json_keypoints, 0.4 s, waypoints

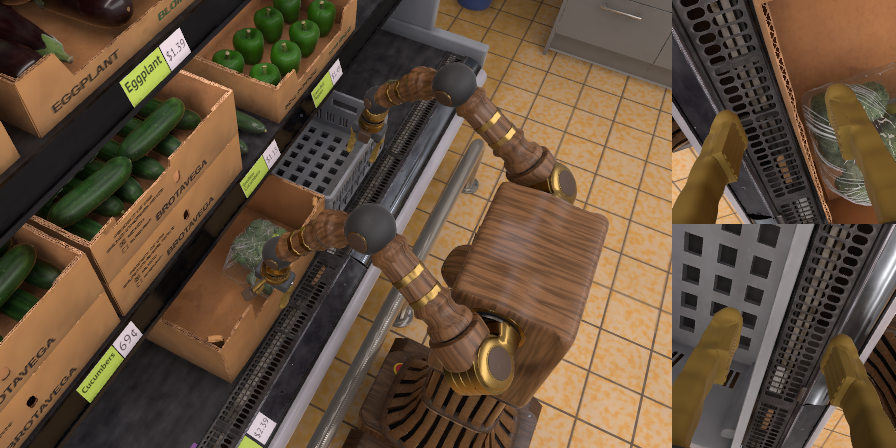R 533 -338 199, 13 0 -99, -99 -3 -13, 55. L 537 165 161, 13 0 -99, 99 -3 13, 55. Camera 112 780 1493, 23 -54 -81, -89 -45 4
{"right": {"points": [517.4, -338.7, 317.7, 570.5, -337.1, 203.7, 495.8, -339.7, 193.8]}, "left": {"points": [521.5, 165.4, 279.9, 574.3, 164.2, 165.8, 500.0, 166.4, 156.1]}}

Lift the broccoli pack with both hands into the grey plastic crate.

{"right": {"points": [522.8, -336.9, 310.2, 576.4, -337.3, 196.5, 501.8, -337.5, 186.2]}, "left": {"points": [525.4, 166.5, 266.4, 579.7, 166.6, 153.0, 505.5, 166.6, 142.3]}}
